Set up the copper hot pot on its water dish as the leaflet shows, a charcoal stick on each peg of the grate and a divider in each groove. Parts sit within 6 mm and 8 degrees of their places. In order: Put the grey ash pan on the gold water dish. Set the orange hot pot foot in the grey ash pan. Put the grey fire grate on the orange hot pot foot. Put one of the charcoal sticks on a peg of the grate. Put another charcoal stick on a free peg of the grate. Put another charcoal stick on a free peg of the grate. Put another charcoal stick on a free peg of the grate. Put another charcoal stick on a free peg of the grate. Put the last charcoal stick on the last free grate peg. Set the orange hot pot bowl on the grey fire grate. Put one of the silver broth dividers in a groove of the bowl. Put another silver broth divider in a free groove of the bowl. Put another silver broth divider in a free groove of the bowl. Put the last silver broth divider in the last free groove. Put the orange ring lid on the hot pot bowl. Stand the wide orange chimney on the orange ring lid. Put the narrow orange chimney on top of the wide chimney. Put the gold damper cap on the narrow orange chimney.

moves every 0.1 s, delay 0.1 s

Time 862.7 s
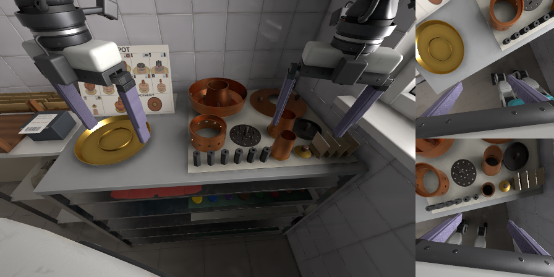C545 R559564322500600500595500470128e603510262 L450560313500600500595500470128e386492274 E518546

hold
R500497500 L500497500
R500491500e500491500 L500491500e500491500
R500486500e500485500 L500486500e500485500
R500487500e501485500 L500487500e500485501
R500493500 L500493500e500492501
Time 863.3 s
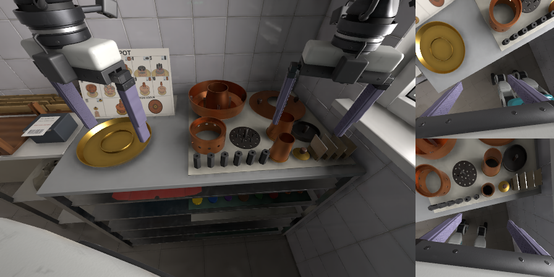C545 R559564322500600500595500470128e603510262 L450560313500600500595500470128e386492274 E518546

L500498500
hold
hold
hold
B500500501
B500500505
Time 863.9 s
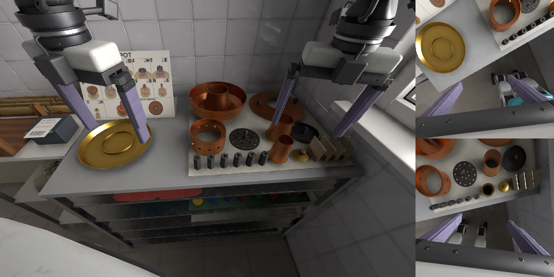C545 R559564322500600500595500470128e603510262 L450560313500600500595500470128e386492274 E518546

B500500513
B500500521
B500500528
B500500535
L499500500 B500500542
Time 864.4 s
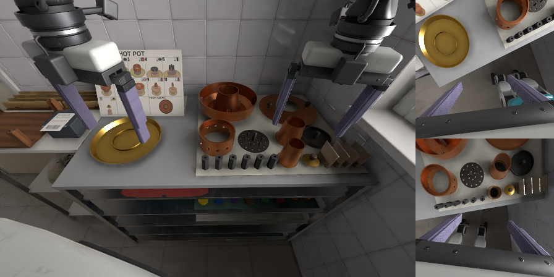C545 R559564322500600500595500470128e603510262 L450560313500600500595500470128e386492274 E518546

R499500500 B500500548
B500500554
B500500560
B500500565
B500500570
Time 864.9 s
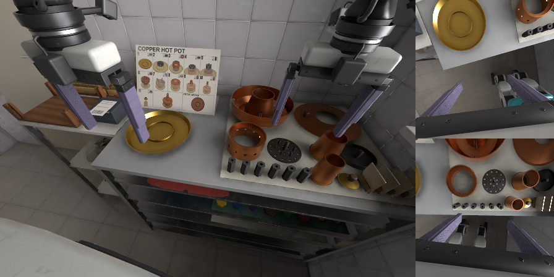C545 R559564322500600500595500470128e602510262 L450560313500600500595500470128e386492274 E518546

R499500500 B500500574
L499500499 B500500577
B500500579
B500500581
B500500583
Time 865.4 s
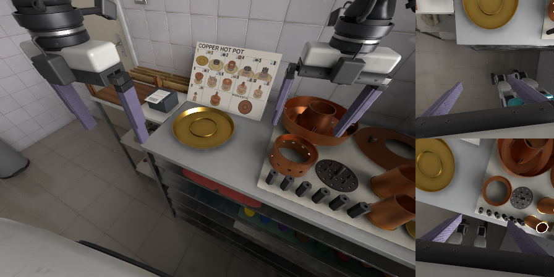C545 R559565322500600500595500470128e602510262 L450560313500600500595500470128e385492274 E518546

B500500584
B500500584
B500500582
B500500581
B500500579
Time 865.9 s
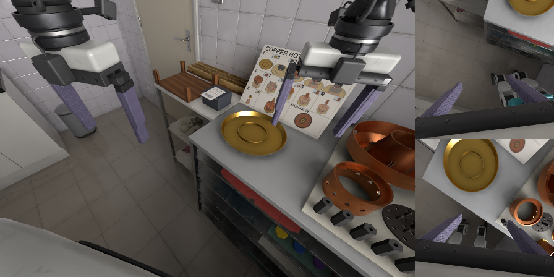C545 R559565322500600500595500470128e602510262 L450560313500600500595500470128e385492274 E518546

B500500576
B500500572
B500500568
B500500564
L501500500 B500500559
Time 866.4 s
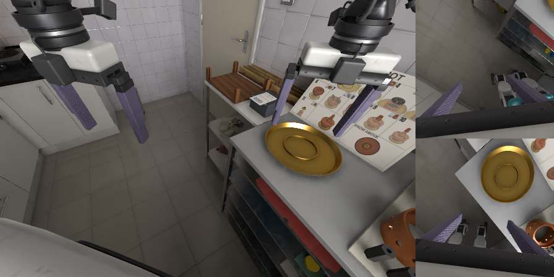C545 R559565322500600500595500470128e604510260 L450560313500600500595500470128e387492276 E518546

R501500500 B500500553
B500500546
B500500539
B500500533
B500500526
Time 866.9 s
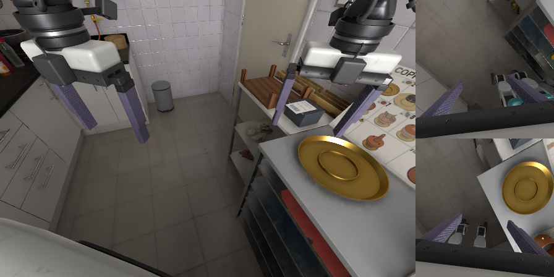C545 R559564322500600500595500470128e603510261 L450560313500600500595500470128e386492275 E518546

B500500518
R501500500 L501500501 B500500511
B502500504
B510500500
B524500500
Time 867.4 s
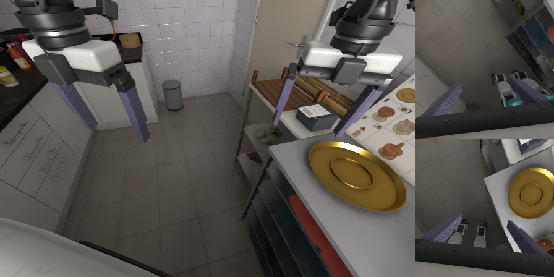C545 R559564322500600500595500470128e603510263 L450560313500600500595500470128e386492275 E518545

B539500501
R501502503 B551500501
B557500501
B559500501
B556500501
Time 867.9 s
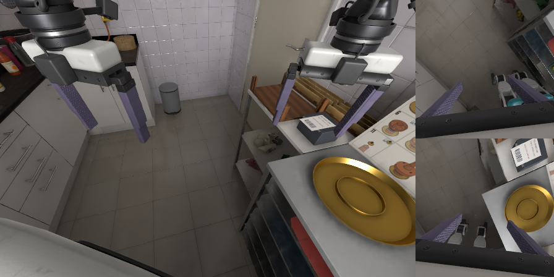C545 R559564322500600500595500470128e603510262 L450560313500600500595500470128e386492274 E518546

B548500501
B537500501
B523500501
B509500499
B500500492
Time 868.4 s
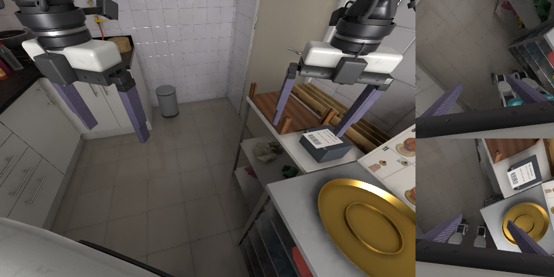C546 R559565322500600500595500470128e603510262 L450560313500600500595500470128e386492274 E518546

B498500480
R501500499 B499500467
L502500501 B500500455
B501500445
R501500499 L501500500 B501500437
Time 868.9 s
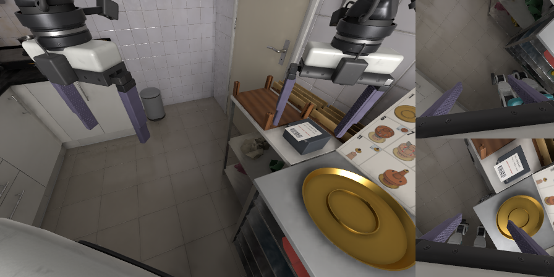C545 R559565322500600500595500470128e603510262 L450560313500600500595500470128e386492274 E518546

B500500430
R501500500 B500500426
B500500425
B500500426
L500500500 B500500429
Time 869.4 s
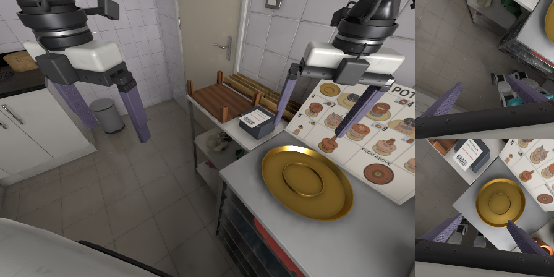C545 R559565322500600500595500470128e603510262 L451560313500600500595500470128e386491274 E518546

B500500434
B500500442
R499500500 B500500452
B500500463
L499500500 B500500476
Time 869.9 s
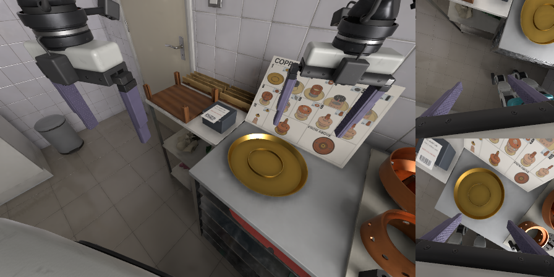C545 R559565322500600500595501470128e602510263 L451560313500600500595500470128e385491273 E518546

R499500500 B500500489
R498500501 L498500499
hold
R500500500 L500500500
hold
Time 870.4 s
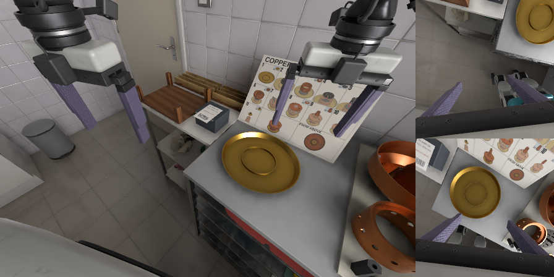C545 R559565322500600500595500470128e603510262 L450560313500600500595500470128e386492274 E518546

hold
hold
hold
E495500
E476498
E445495
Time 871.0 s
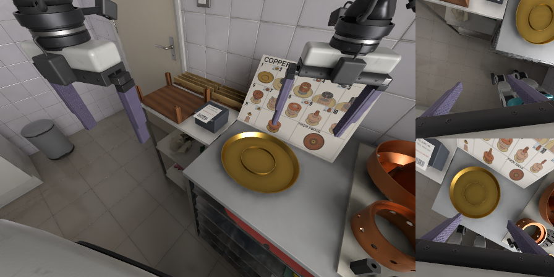C545 R556565323500600500596500473128e602510265 L448560312500600500596500473128e385492271 E516545

E411491
E382488
E366487
E363487
E374488
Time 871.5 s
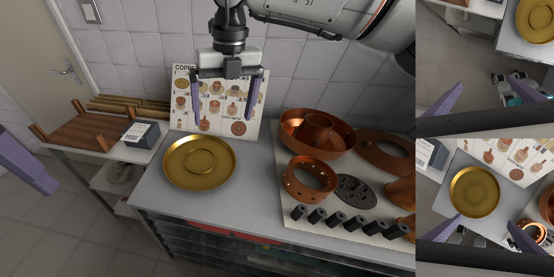C542 R493566338500600500595500532128e564511315 L411561267500600500595500532128e381493198 E482542

E398490
E434493
hold
hold
hold
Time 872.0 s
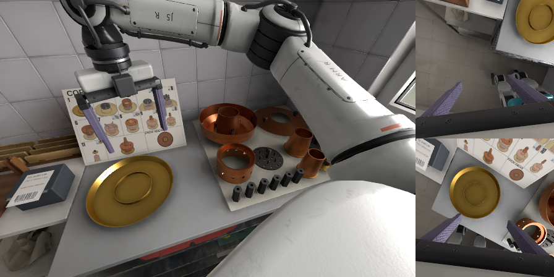C540 R455567328500600500578500563128e529512332 L403562233500600500577500563128e400494157 E461540

hold
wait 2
R506501502500501500460
R515502505500503500460
R528503511500506500460
R540504515500509500500
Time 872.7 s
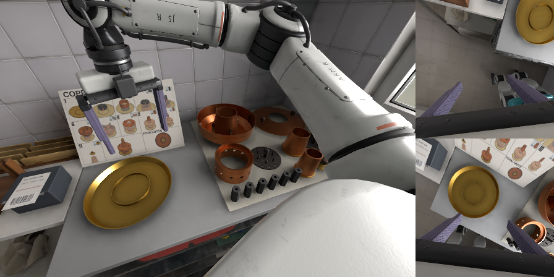C540 R459567329500600500579500561128e535513334 L403562232500600500577500564128e400494157 E460540

R547504517500510500500
R550505518499510499460
R551505518499511499460e549507501
R552505519500511499469e549506497
R552505518500511499500
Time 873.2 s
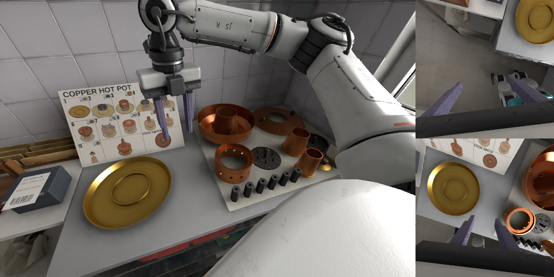C540 R482570338499600500588501547048e556516337 L403562232500600500577500564128e400494157 E460540

R551506518500511499500
R551505519500511499500
R551505519500511499500
R551505519500511500500
R551505519500511499500
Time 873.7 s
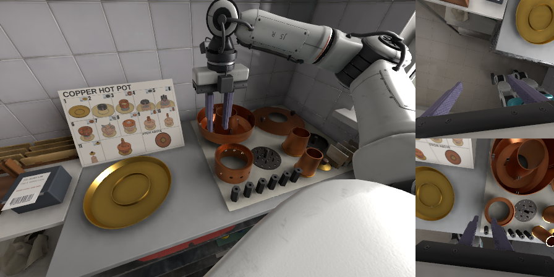C540 R513573349499600500597501525036e586525330 L403562232500600500577500564128e400494157 E460540

R551505518500511499500
R551506518500511499500
R552506519500511499500
R551505519500510499500
R551505518500510499500
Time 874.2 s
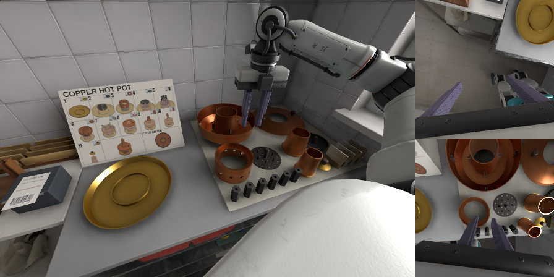C540 R538575359499600500600501507036e599532322 L402562232500600500577500564128e400494157 E460540

R551505519500511499500
R551505519500511499500
R551505519501510500500
R551506519501510499500
R551506519500511499500
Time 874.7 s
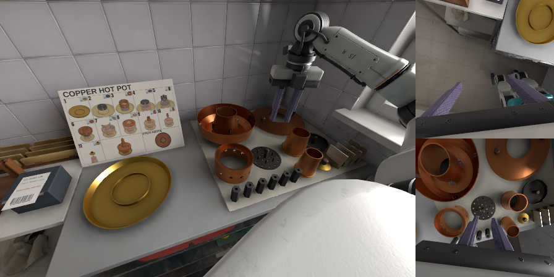C540 R569579370499600500599501485036e610539312 L403562232500600500577500564128e400494157 E460540

R550505519500511499500
R551506519501511499500
R551508519501512499500e500504499 Le500500499
R550510519501512499500
R548514519501513499500
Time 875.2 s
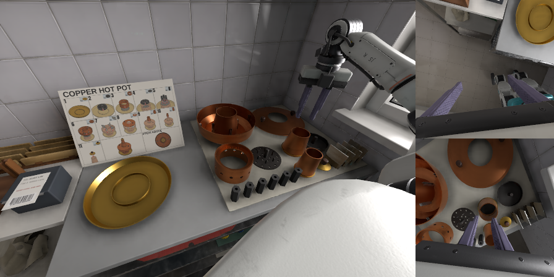C540 R594582379499600499594500466036e611540311 L402562232500600500577500564128e400494157 E460540

R546520518501515499500
R542528517501514499500
R537535516501513499500
R527539513501512499500
R518540509501511499500
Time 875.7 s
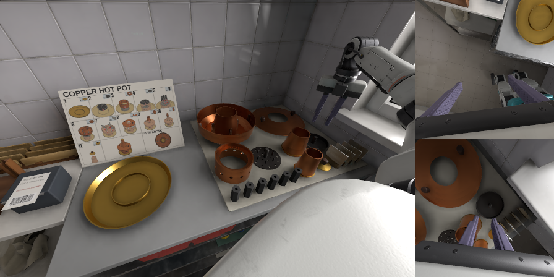C540 R619597388499600499581500442036e606538316 L402562232500600500577500564128e400494157 E460540

R509532505501508499500
R503521503501504499500
R500510502
R500503501501501500500
hold
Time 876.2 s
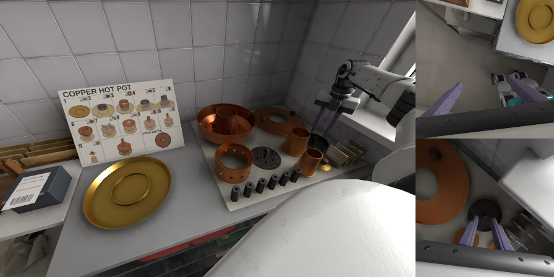C540 R623609390500600500575499434036e605539317 L403562232500600500577500564128e400494157 E460540

hold
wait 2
R499499500
R499500501
hold
R500500500
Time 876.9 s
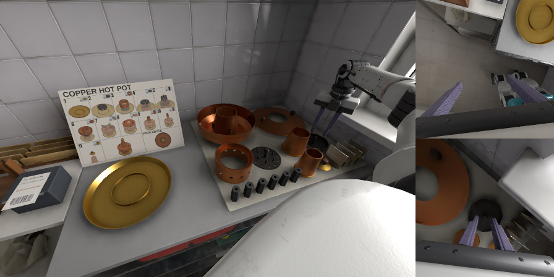C540 R623609390500600500575500433036e605539317 L403562232500600500577500564128e400494157 E460540

hold
hold
R500505500
R501512499500499500500
R502519499
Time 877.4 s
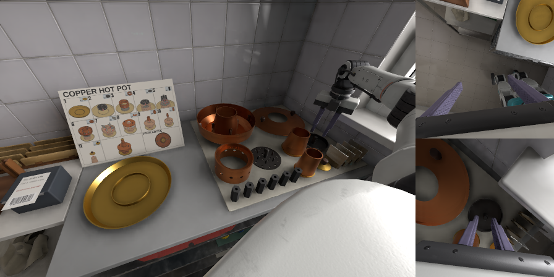C540 R623611390500600500575500434036e605539317 L403562232500600500577500564128e400494157 E460540

R501523499
R500519500
R500512500
R500506500
hold
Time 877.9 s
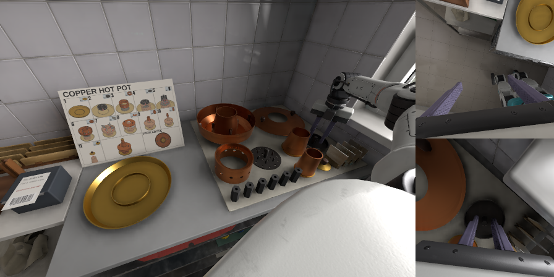C540 R623620389500600500575500434036e604540318 L403562232500600500577500564128e400494157 E460540

hold
R500500500500500500464
hold
hold
hold
hold
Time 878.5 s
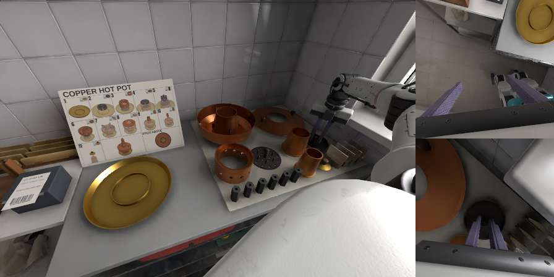C540 R623620390500600500575500434015e604540318 L403562232500600500577500564128e400494157 E460540

hold
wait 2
R500493500
R500483500
R500469500
R499457500
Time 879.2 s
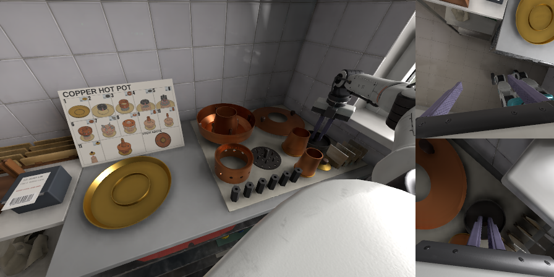C540 R623613389500600500575500434015e605539317 L402562232500600500577500564128e400494157 E460540

R499449500
R499446499
R494446498
R486450496499500500500
R472462492
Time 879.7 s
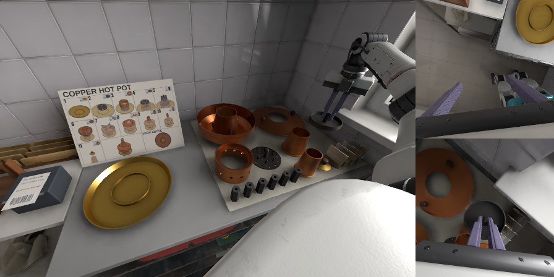C540 R620585389499600500575501434015e605536317 L402562232500600500577500564128e400494157 E460540

R459476488
R452490485
R448501483
R446507483499500501500e506509493 Le500500499
R446508483
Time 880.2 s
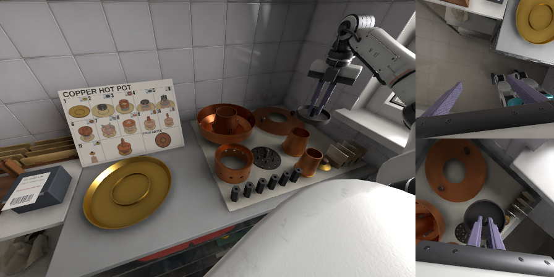C540 R596580381501600500575499434015e610539312 L402562232500600500577500564128e400494157 E460540

R443508483
R444509482
R445508482
R446508482
R446508483
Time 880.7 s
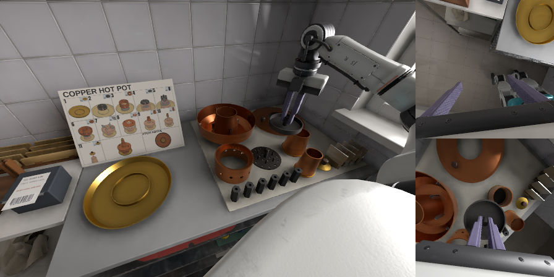C540 R567584372501600500575500434015e608539313 L402562232500600500577500564128e400494157 E460540

R445508483
R445508483
R445508483
R446508482
R446508482e475486519
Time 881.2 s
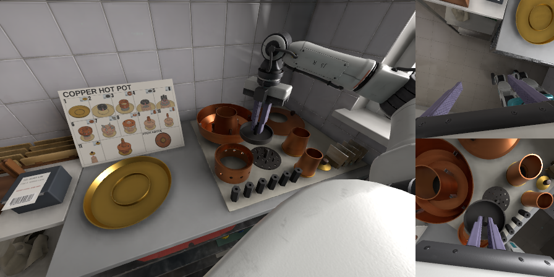C540 R538588363501600500575500434015e599534322 L403562232500600500577500564128e400494157 E460540

R446507483e473485519
R447506483e467485520
R447508483
R447508483
R447507483
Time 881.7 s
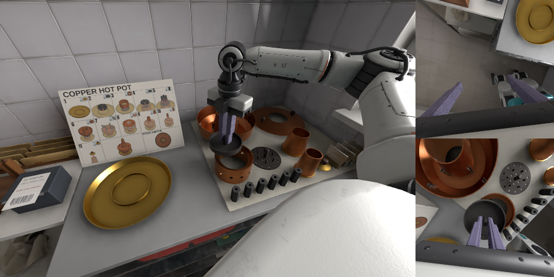C540 R510592354501600500575499434015e581527333 L402562232500600500577500564128e400494157 E460540

R447507483
R447507484e454493512
R447507484e451493509
R448506484e451496506
R448507483e451499503
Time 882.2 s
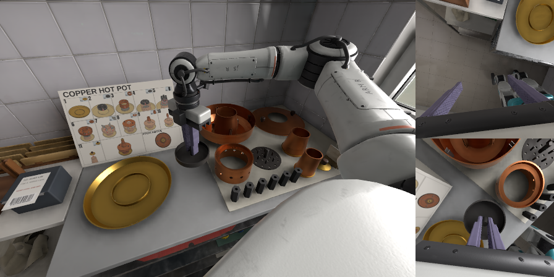C540 R481596345501600499575499434015e555523339 L403562232500600500577500564128e400494157 E460540

R447507484e450498499
R447507484
R448506484
R448507483
R448509484
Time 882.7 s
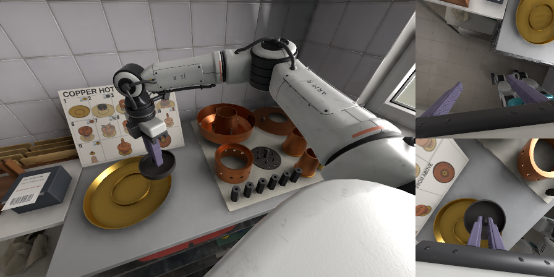C540 R452600336501600499575499434015e526524335 L403562232500600500577500564128e400494157 E460540

R450513485
R457521487
R467527490
R482525496
R493518500
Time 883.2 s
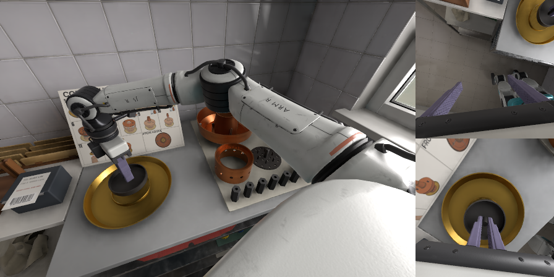C540 R432612329500600499575499434015e506533327 L403562232500600500577500564128e401494157 E460540

R499510501
hold
hold
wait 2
R501499500
hold
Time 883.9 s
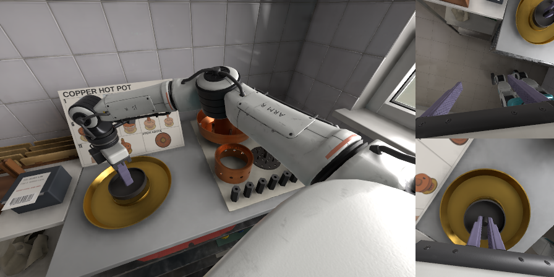C540 R432614329500600500575500434015e506534327 L403562232500600500577500564128e400494157 E460540

R501499500
hold
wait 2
R500504500
R500509500501500499500
R500511500
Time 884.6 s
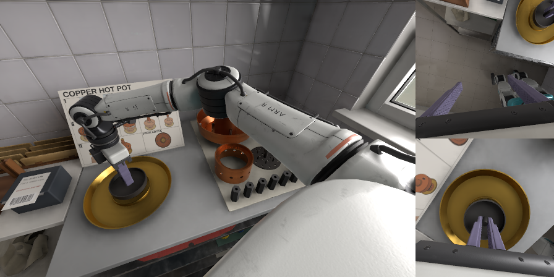C540 R432616330500600500575500434015e506535326 L403562232500600500577500564128e400494157 E460540

R500510500
R500509500
R500507500
hold
hold
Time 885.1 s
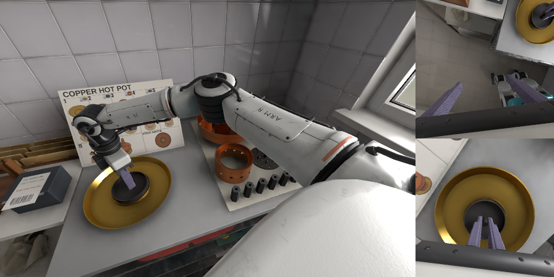C540 R432621329501600500575500434015e505537326 L403562232500600500577500564128e400494157 E460540

R500500500
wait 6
R500501500500500500511
hold
hold
hold
hold
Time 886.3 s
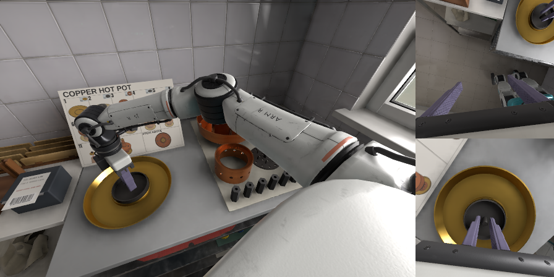C540 R432621330501600500575500434026e505537326 L403562232500600500577500564128e400494157 E460540

hold
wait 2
R500493500
R500485500
R501474500
R503466500500500500516
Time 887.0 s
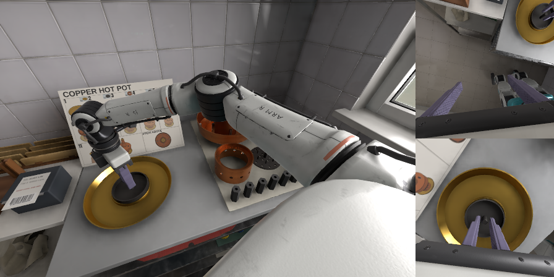C540 R432615329501600500575500434026e506534327 L403562232500600500577500564128e400494157 E460540

R509461502
R515462504
R517471505500499500500
R518482504500497500500e517485507
R524487505500492499500
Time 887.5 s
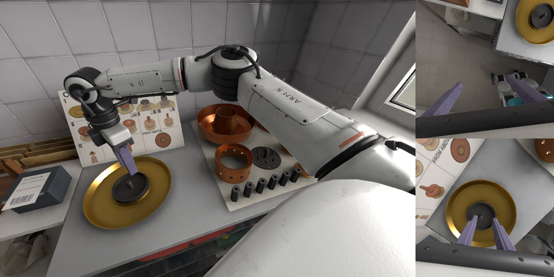C540 R440598331500600501576501436042e514524330 L402562232500600500577500564128e400494157 E460540

R531488508500488499500
R541492511499485500500
R548497513499484500500
R551501513499485500500
R552503513500486499500
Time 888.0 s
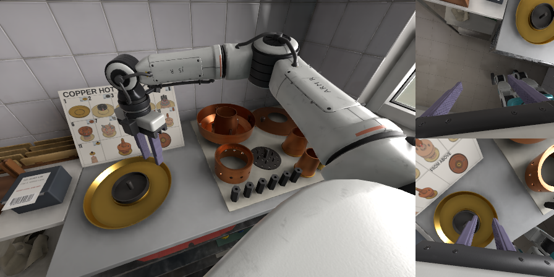C540 R462595337499600501591501458042e537522338 L402562232500600500577500564128e400494157 E460540

R552504513500487499500
R552505513499488499500
R552505513499488499500
R552504513500488499500e547506494
R551504513500486499500e548504490
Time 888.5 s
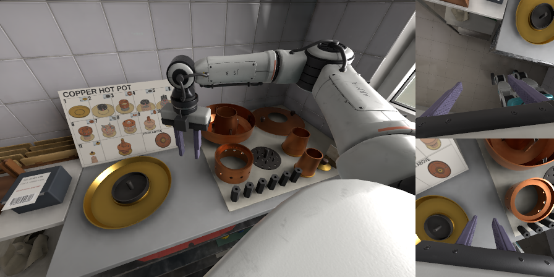C540 R490597344499600500598501481042e566526337 L402562232500600500577500564128e400494157 E460540

R551504513500484499500
R552504513500483499500
R551504513500483499500
R551504513500484499500
R551504513499485499500
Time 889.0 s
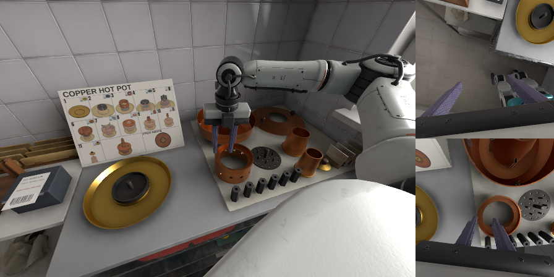C540 R518599351499600501599501512042e590532328 L403562232500600500577500564128e400494157 E460540

R549504512499486499500
R543504511500487499500
R532503507500491499500
R520501505500495499500
R509500503
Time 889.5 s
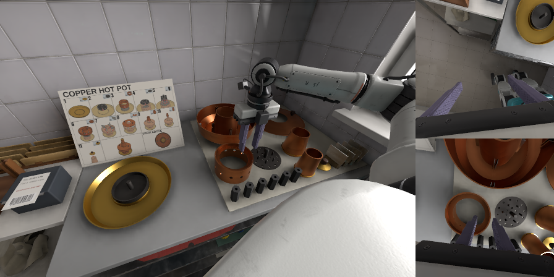C540 R538601356499600499595501530042e602537320 L402562232500600500577500564128e400494157 E460540

hold
hold
R499500500500499500500
hold
R500500500
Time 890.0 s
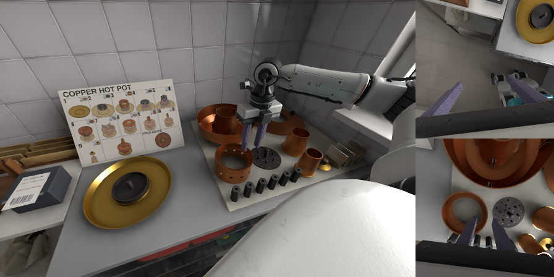C540 R539601357500600500595500532042e603537319 L403562232500600500577500564128e400494157 E460540

R500501500
R500504500
R500509500501501500500
R499517500
R500524500
R500525501
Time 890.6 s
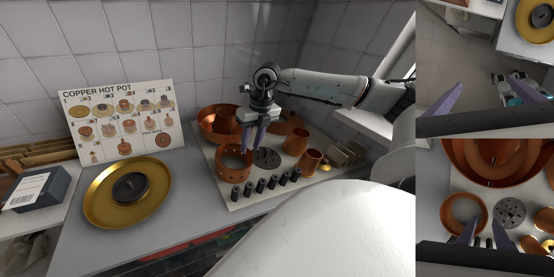C540 R539606357500600500595500531042e603538319 L403562232500600500577500564128e400494157 E460540

R500522500
R500515500
R500510500
R500505500
hold
